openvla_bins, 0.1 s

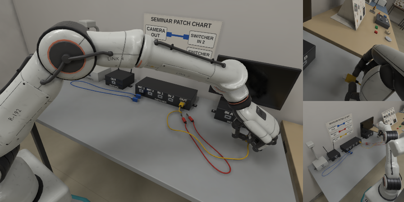R 353 153 623, 3 75 66, 87 31 -38, 5, tips 25 48 154, 25 86 156, 9 64 89, -14 61 80, -31 60 73. Base. Camera 467, 6 -86 -51

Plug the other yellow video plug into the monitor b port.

129 125 135 128 127 126 0 128 128 128 128 128 128 128 128 128 128 128 128 128 128 128 128 128 128
